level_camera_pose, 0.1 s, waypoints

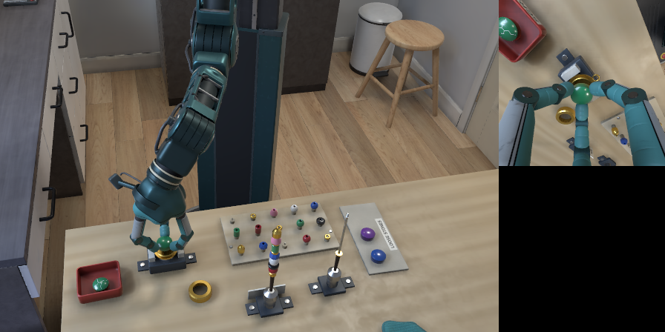R -137 768 654, 0 100 0, 81 0 59, 24, tips 0 -21 152, 18 10 152, -17 10 152. Base. Camera 835, 2 66 75, 100 -3 0
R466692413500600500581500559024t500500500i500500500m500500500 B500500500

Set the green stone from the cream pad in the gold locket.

R466695413500600500580500559010t500507497i489494495m512494495 B501500500
